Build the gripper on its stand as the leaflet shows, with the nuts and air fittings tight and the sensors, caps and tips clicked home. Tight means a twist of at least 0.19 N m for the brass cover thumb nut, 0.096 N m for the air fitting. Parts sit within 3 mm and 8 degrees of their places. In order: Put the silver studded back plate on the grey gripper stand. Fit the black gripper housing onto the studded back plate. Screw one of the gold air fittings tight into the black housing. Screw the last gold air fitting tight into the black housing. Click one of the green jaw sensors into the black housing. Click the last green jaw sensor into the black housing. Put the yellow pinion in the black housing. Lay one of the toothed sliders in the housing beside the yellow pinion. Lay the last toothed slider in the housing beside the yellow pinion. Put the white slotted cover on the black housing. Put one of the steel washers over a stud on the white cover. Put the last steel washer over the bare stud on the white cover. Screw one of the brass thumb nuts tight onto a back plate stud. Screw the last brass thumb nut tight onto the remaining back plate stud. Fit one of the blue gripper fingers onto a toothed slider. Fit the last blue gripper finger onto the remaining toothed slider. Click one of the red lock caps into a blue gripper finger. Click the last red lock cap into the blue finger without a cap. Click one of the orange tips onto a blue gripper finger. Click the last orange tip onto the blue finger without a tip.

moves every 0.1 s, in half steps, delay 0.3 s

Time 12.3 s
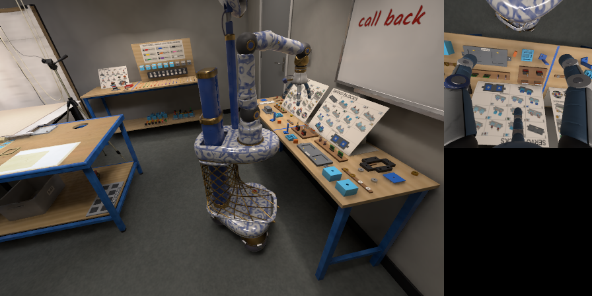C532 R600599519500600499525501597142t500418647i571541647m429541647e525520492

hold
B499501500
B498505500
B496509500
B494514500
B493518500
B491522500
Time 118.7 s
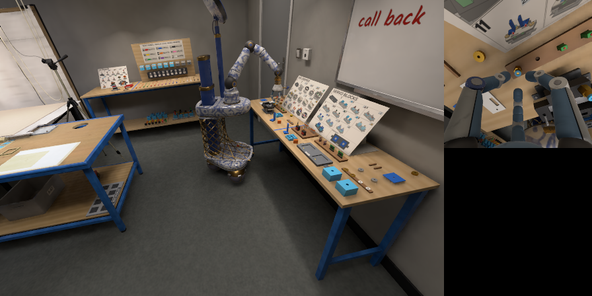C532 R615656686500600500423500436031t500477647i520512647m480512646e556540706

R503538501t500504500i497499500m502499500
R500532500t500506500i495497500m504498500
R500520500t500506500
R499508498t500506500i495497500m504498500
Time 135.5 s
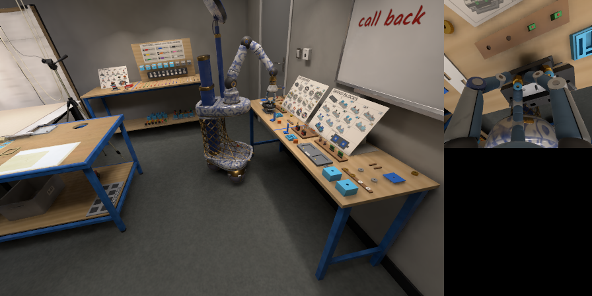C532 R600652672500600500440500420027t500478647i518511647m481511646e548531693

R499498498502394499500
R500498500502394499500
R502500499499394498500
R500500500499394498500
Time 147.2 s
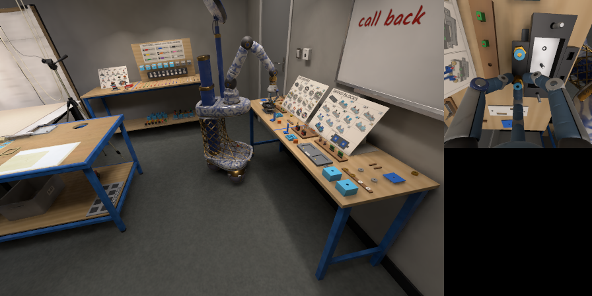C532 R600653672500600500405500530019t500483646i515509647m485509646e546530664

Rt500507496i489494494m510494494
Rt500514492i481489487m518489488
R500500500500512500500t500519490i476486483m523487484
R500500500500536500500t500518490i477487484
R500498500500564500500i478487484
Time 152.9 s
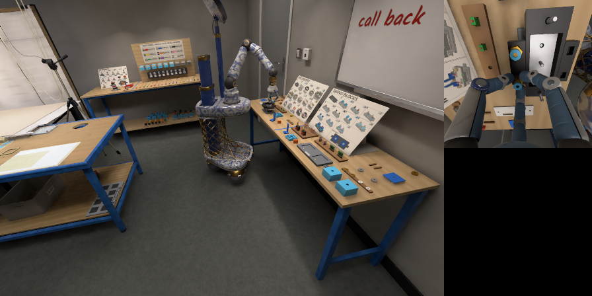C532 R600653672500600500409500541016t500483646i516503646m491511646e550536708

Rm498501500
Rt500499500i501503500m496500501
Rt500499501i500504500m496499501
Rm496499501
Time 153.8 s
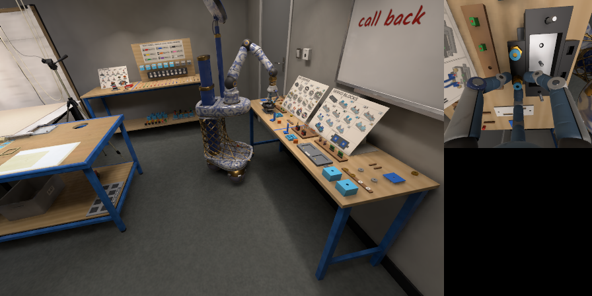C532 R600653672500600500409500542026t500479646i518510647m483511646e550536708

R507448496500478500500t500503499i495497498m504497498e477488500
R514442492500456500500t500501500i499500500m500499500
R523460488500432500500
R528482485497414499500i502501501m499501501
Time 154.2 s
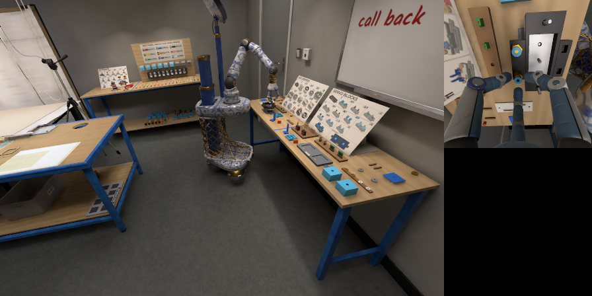C532 R601647671501600500408501539026t500479646i518510647m482511647e548536710

R532492483499408498500
R530494484499406498500
R530498484499406498500
R528500485499406498500
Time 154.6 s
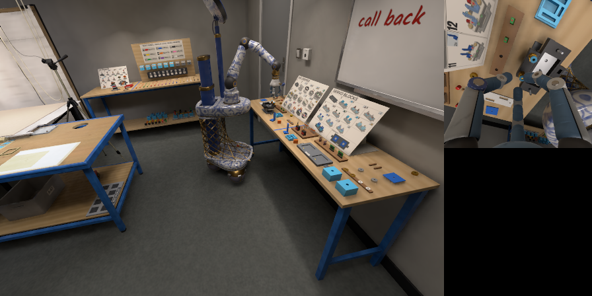C532 R606640669500600500401500485024t500480646i517510646m483510646e546532704

R526504484501404497500
R523510488501404497500
R520518490499406498500
R516524492499406498500
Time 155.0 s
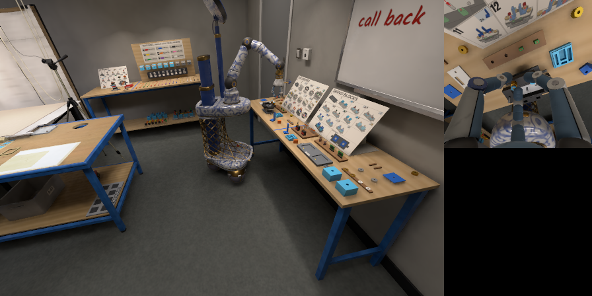C532 R612640665500600500436500423024t500480646i517510647m483510647e550533697

R514528492499406498500
R512530493499406498500
R510532494501406497500
R510532494501406497500
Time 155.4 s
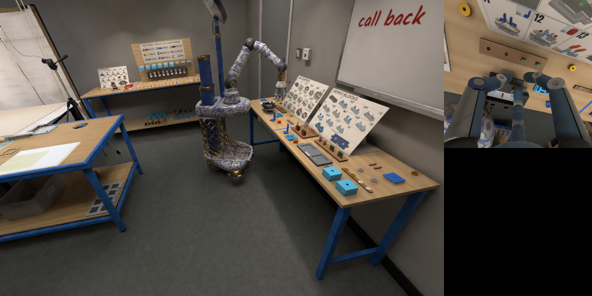C532 R616644663499600500504500400024t500480646i517510647m483510647e555534691

R510530494499408498500
R511528495499414498500
R509522495500436500500
R505514497500458500500
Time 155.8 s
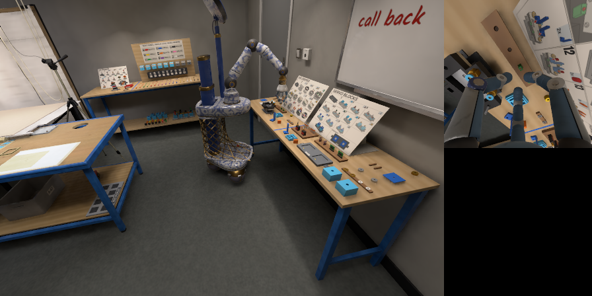C532 R619652661500600500569500428024t500480646i517510647m483510647e559536685

R502506499499478498500
hold
hold
hold
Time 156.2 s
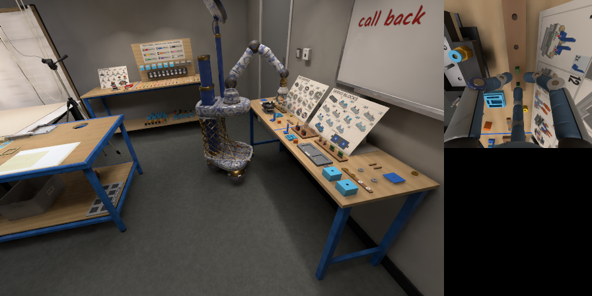C532 R620656661500600500593500463024t500480646i517510647m483510647e562539680

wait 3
R500512500500498500500
R498526501500494500500
R497536499501492502500
R499538498t500502500i498499500m502498500
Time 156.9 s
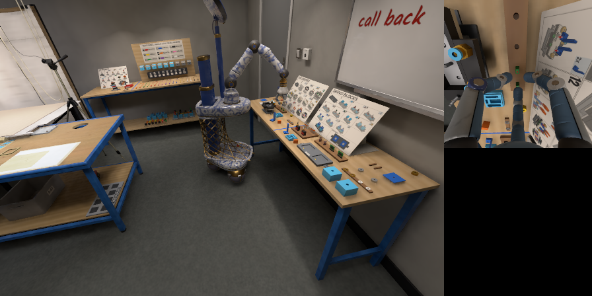C532 R620656661500600500594500465024t500480646i517510647m483510647e562538680

R500530500500498500500t500504500i496498500m504497500
R500520500t500504500m504497500
R500510500t500504500i496497500m505497500
Rt500504500i496497500m505498500
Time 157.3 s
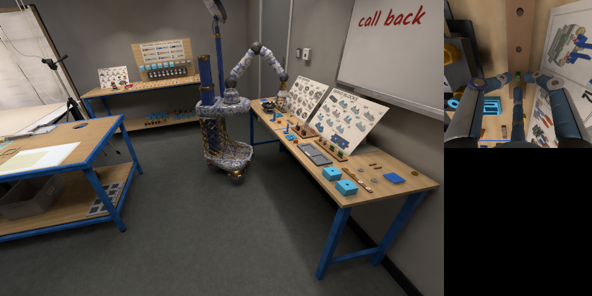C532 R620664660499600500595501469022t500481646i517510647m483510647e566542679

Rt500504500i496497500m505498500
Rt500504500i495498500m505497500
Rt500501500i499500500m505497500
Ri497499499m502499499
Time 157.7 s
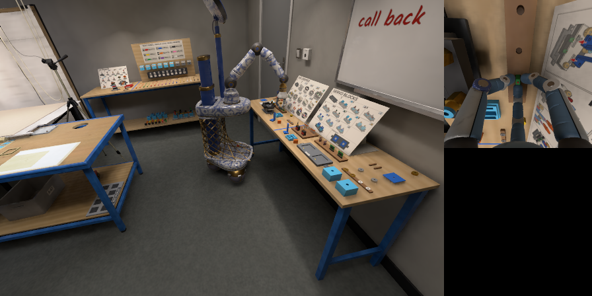C532 R620666661499600500595500469011t500486646i512506647m489506647e567543679

Rt500504498i493496496m506497496
Rt500508496i489493494m508495494
Rt500507497i492495495m506496496
Ri493495496
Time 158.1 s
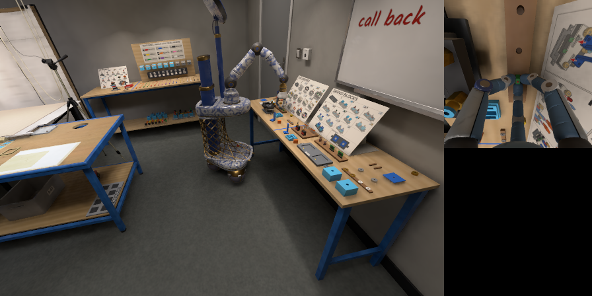C532 R620666661500600500595500469007t500487647i511506647m492505647e567543679

hold
Ri493494496
R500496500t500507496i493494495m506496496
R500480500m507496496
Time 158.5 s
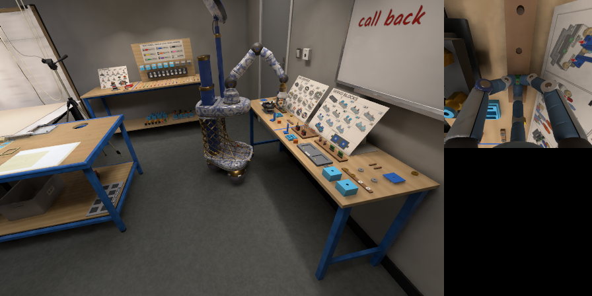C532 R620666661500600500595500469005t500488646i509506647m493504646e567543679

R498460501i492493495
R490440504
R476426507i492493495
R446426515500502500500t500508496i491493494
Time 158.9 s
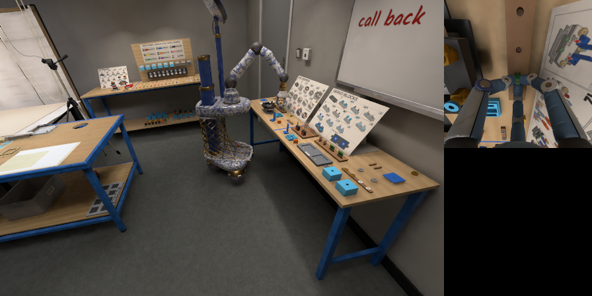C532 R620663661500600500595500469005t500488646i509505646m493504646e566542679

R415434522500504500500t500509496i490492494m508495495
R391446518499506503500
R381464509500506504500
R387494506500506504500
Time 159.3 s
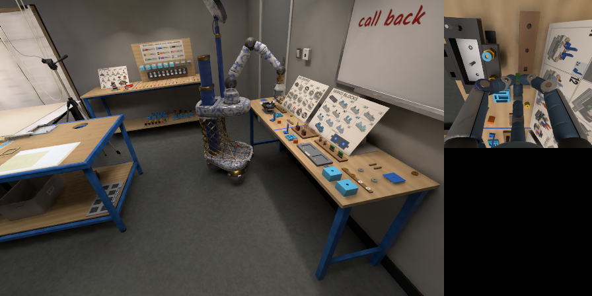C532 R612648663501600500595499468005t500488646i509505646m493504646e554533680

R400520505
R433534506499504503500
R464534503
R487520501
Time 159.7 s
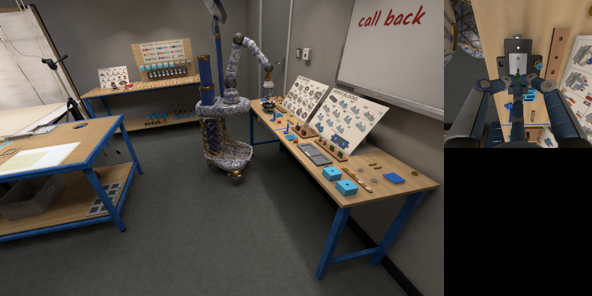C532 R587643666500600500593500464004t500488646i509505646m493504646e532523680

R496506500i491491494
hold
hold
hold
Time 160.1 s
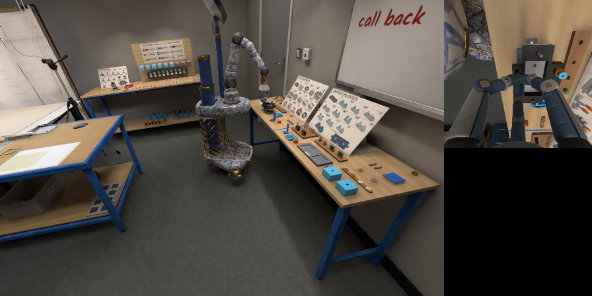C532 R580648667499600500593500462004t500488646i509505646m493504646e529522679

hold
Rm507496496
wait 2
R500504500506500501500
R500510500510498501500
R500512500507498500500
R500508500
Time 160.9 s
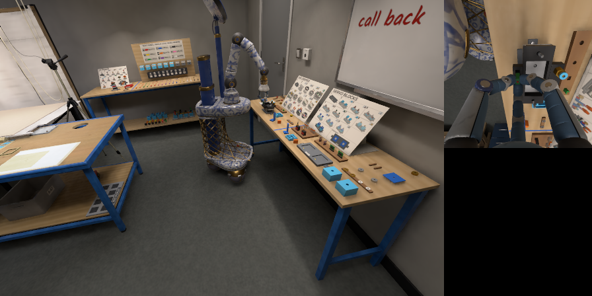C532 R580648667499600500593501462004t500488646i509505646m493504646e529523679

R501506497t500509495i491490493m506496496
R500506496
R501504497
R502504499
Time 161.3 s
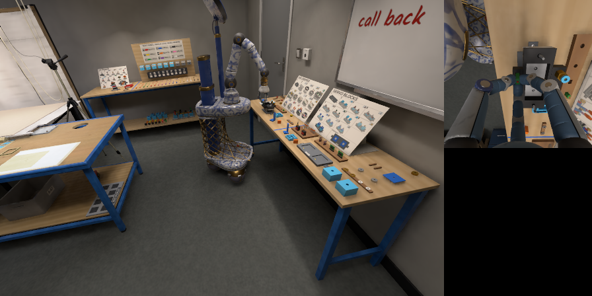C532 R580650667498600504593503463004t500488646i510505646m493504646e532523679

R500506500
R500506500m505496497
hold
hold
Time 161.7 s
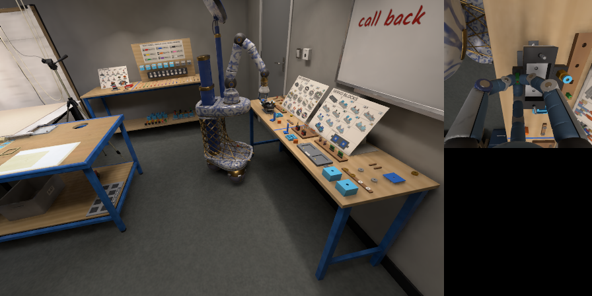C532 R580651667498600505593503463004t500488646i510504646m493504645e534524679

hold
hold
hold
hold
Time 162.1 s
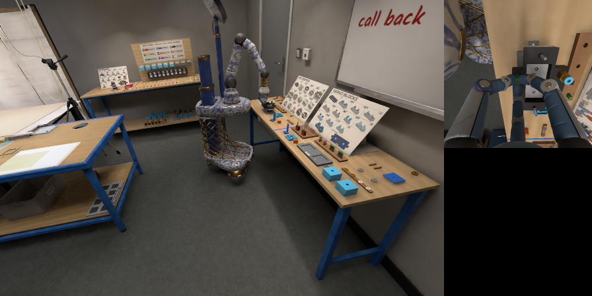C532 R580652667499600504593503463004t500488646i510504646m493504646e534524679

hold
R500502500
R498504501t500507496i493493495m504498498
Rt500502499i498498499m501499500
R500500500t500499500i501500500m499500500
Rt500499500i501500500m499501500
Rt500498500i502501500m498501500
Rt500498500m498501500
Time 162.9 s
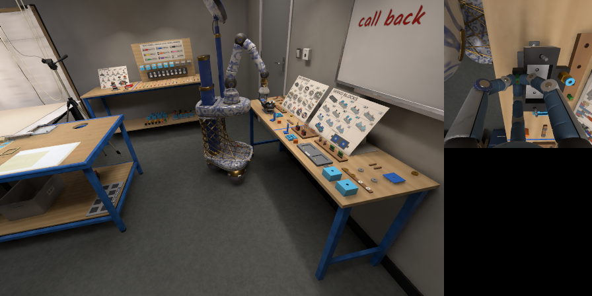C532 R580653667499600504593503463005t500488646i510505646m493504646e535524679

Rt500495500i505503500m494503500
Rt500496500i504503500m494504500
Rt500498500
Rm497502501
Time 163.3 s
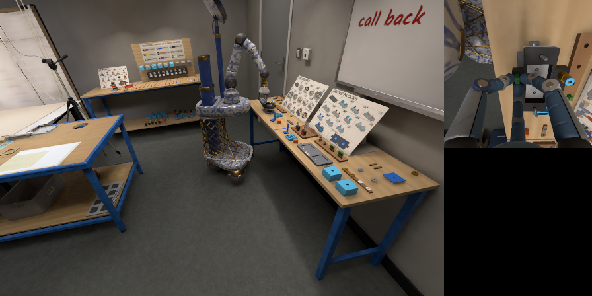C532 R580653667499600504593503463010t500485646i512506647m491505646e535524679

hold
hold
R500498500
R500488500497500499500
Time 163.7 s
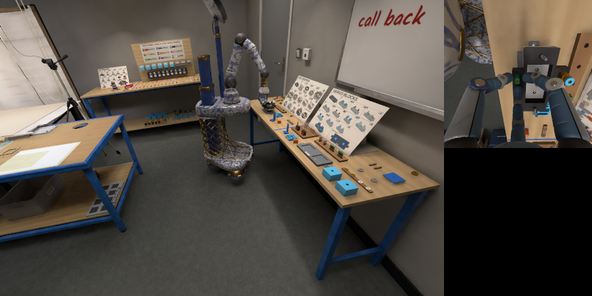C532 R580653667499600504593503463020t500482646i516509647m485509647e535524679

R499476503494500499500
R495478515494500499500
R494488525496500498500
R496498524
R498504515
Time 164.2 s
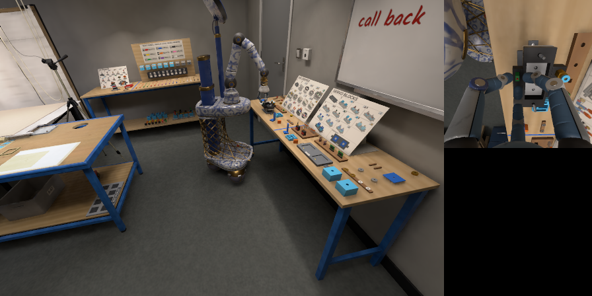C532 R580649668499600502593501463020t500482646i516509647m485509647e532523679

R500508507
R499508503
R500506500
Rm499501500
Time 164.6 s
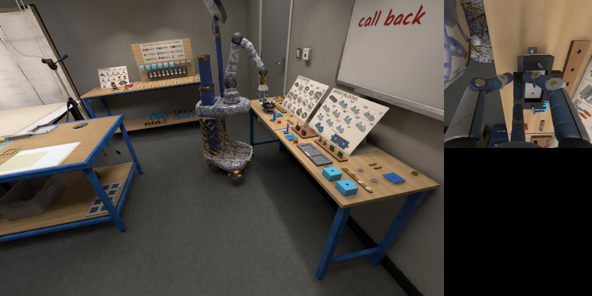C532 R579649672500600501593500463020t500482646i516509647m485509647e529522680

hold
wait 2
R502484499m498501501
R510468494t500498500i502501500m496502502
R540462480m498501501
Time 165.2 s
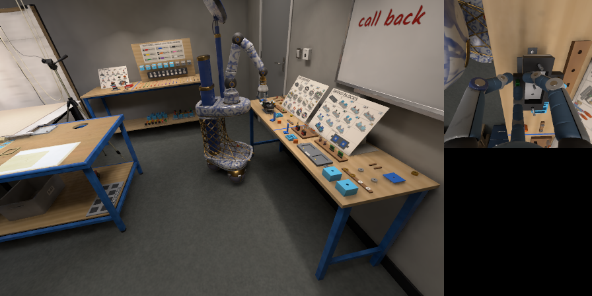C532 R579650672500600500593500463020t500482646i516509647m485509646e530523680

R572464465
R596474453
R605484450500498500500e582526508
R610504449e595538505
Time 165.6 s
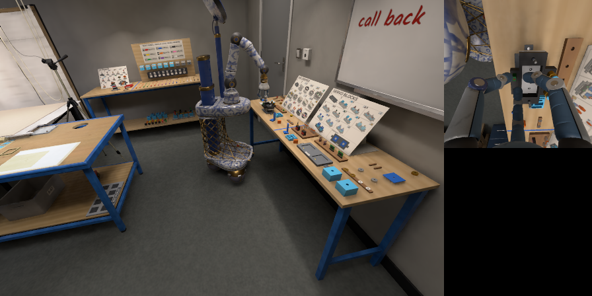C532 R583644670500600501593500464024t500480646i517509647m482510647e528522680

R606524451
R589548455
R570564464498498497500
R544558480
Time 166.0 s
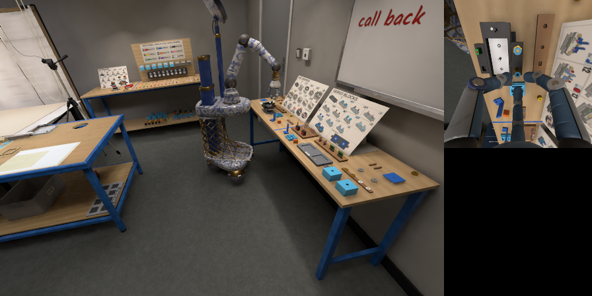C532 R605641659499600501593501464025t500480646i518510647m482510647e545528680

R524542490
R510520496
R502506499
hold
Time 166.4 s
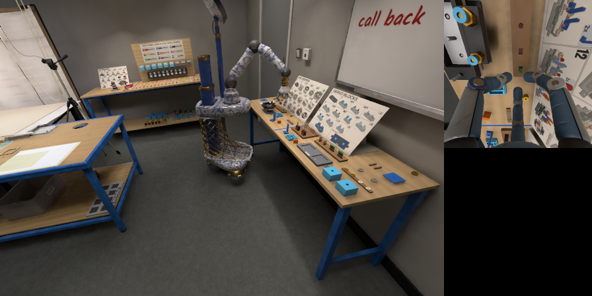C532 R621653651499600500594501465025t500480646i518510647m482510647e563539677

hold
hold
hold
hold
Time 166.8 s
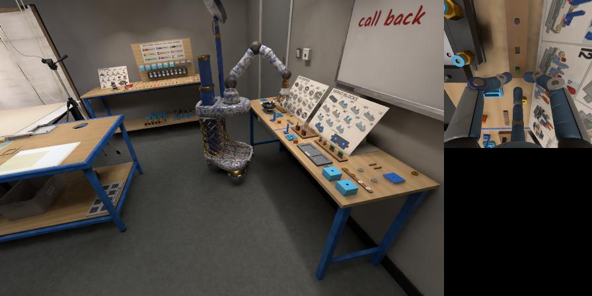C532 R622656650500600500594500465025t500480646i518510647m482510647e564541676

R500512500500496500500
R500526500500494500500
R499536498500494500500
R499538498500494500500t500502500i497499500m503498500
R500532500t500505500i495498500m505497500
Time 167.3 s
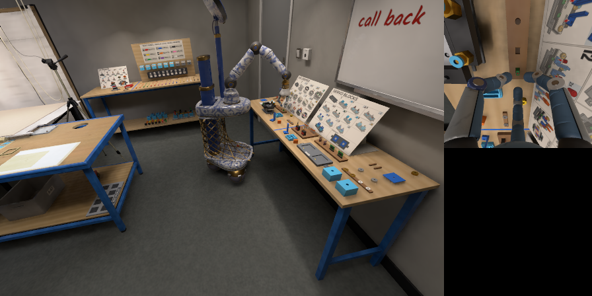C532 R622658650500600500594500467025t500480646i518510647m482510647e565541676

R500520500m505497499
R499508498t500505500i495497500m506497499
R500502500t500505500i495497500m505497500
R500500500t500505500i495497500m504498500
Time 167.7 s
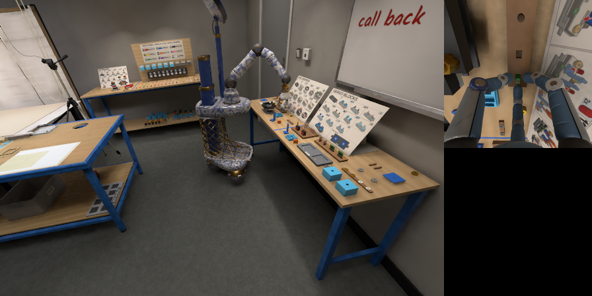C532 R622665650500600500595500470018t500483646i515509647m485508647e569544675

Rt500505500i495497500m505498500
Rt500502499i497498498m503498498
Rt500504497i492495495m507496496
Rt500508495i489493492m511494493
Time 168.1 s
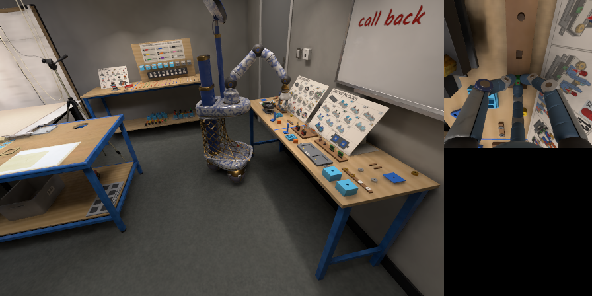C532 R622666650500600500595500470008t500488647i510506648m490506647e569545675

hold
hold
R500478500
R498454501
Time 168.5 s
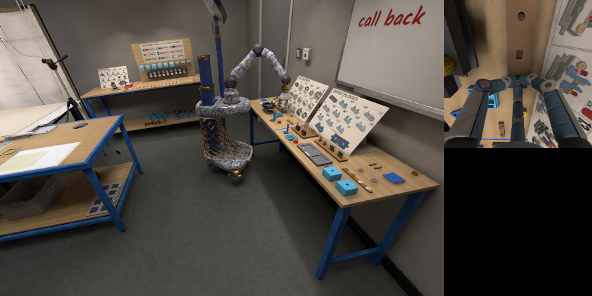C532 R622666650500600500595500470006t500488646i509505646m491505646e569545675

R489432502
R478420502
R455420507501502502500
R429430511501504502500
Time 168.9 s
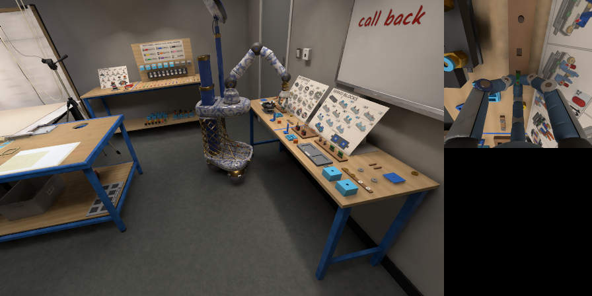C532 R621659650500600500595500470006t500488646i509505646m492505646e567543675

R399448515498504501500
R378468519499506503500
R378498519499508503500
R393524517499506503500
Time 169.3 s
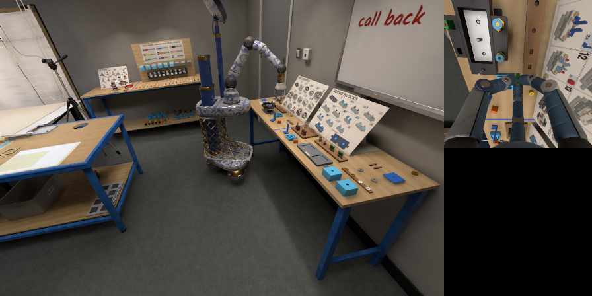C532 R609643652501600500595499468006t500488646i509505646m492505646e552532677

R426538510500504504500
R459538506m509494494
R483524503501502502500
hold
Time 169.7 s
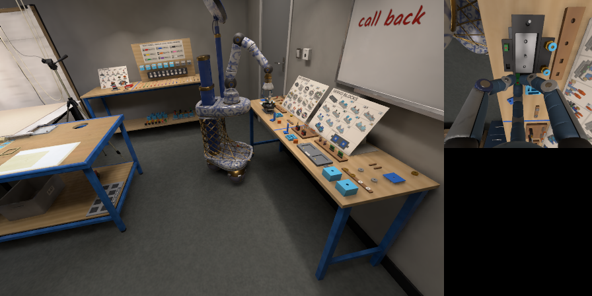C532 R585644656501600499593499464006t500488646i509505646m492505646e531523678

hold
hold
hold
hold
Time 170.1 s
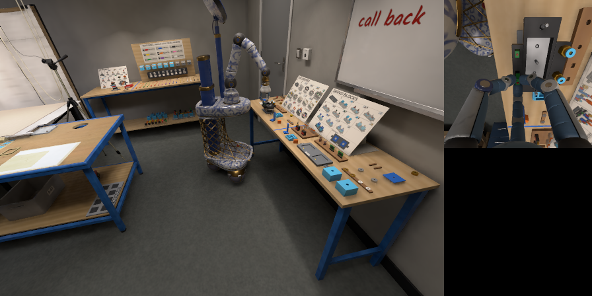C532 R582648657500600500593500463005t500488646i509505646m492504646e532523677

hold
R500506500505496504500
R500510500509494504500
R501512497507496503500
R499508498504498502500
R500506500
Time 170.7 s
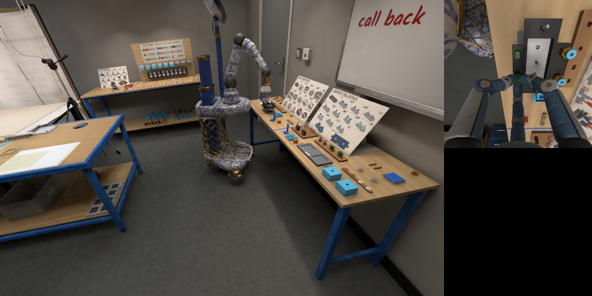C532 R582649657498600502594503465005t500488646i509505646m492504646e533524677

R501504497
R501504497
R501506497
R500506500
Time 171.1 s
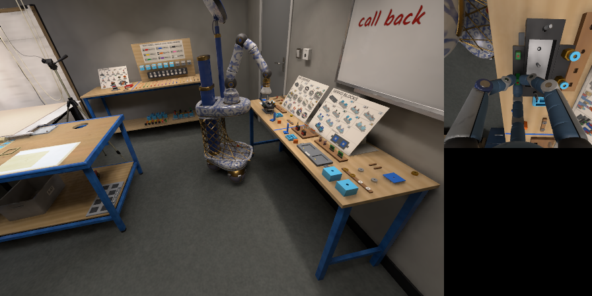C532 R582651657497600505594505466005t500488646i509505646m492504646e536525676

R498506501
Ri491493494m508495495
hold
R500500500
